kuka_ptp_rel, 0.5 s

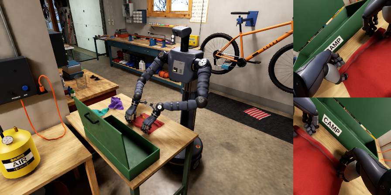R joints 39 23 -57 81 21 -55 40, 614 -88 26, 4 4 -100, 98 21 5, 32, tips 15 23 124, 21 71 125, 4 70 125, -12 70 121, -28 73 109. L joints 48 28 -72 84 24 -53 53, 606 92 26, 4 -4 -100, -98 20 -5, 32, tips 15 -23 124, 21 -70 125, 4 -70 125, -12 -71 122, -27 -73 109. Torso joints 765. Base. Camera 1371 953 926, -59 -66 -46, -74 68 -2

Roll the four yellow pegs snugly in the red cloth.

R: PTP_REL {A1 2.01, A2 1.24, A3 -0.30, A4 3.09, A5 1.92, A6 -3.21, A7 0.80}
R: GRIP(37.7)
R: SET_thumb({thumb_x 0.0, thumb_y -3.1, thumb_z 0.0})
R: SET_index({index_x 0.3, index_y 2.2, index_z -0.3})
R: SET_middle({middle_x 0.0, middle_y 2.6, middle_z -0.1})
R: SET_ring({ring_x 0.0, ring_y 3.9, ring_z 0.0})
R: SET_little({little_x 0.0, little_y 2.8, little_z 0.0})
L: PTP_REL {A1 1.65, A2 1.09, A3 0.85, A4 2.89, A5 2.42, A6 -2.69, A7 -1.06}
L: GRIP(38.0)
L: SET_thumb({thumb_x 0.5, thumb_y 3.3, thumb_z 0.6})
L: SET_index({index_x 0.1, index_y -2.4, index_z -0.5})
L: SET_middle({middle_x 0.0, middle_y -2.9, middle_z 0.0})
L: SET_ring({ring_x 0.0, ring_y -2.8, ring_z -0.1})
L: SET_little({little_x -0.1, little_y -3.0, little_z 0.0})
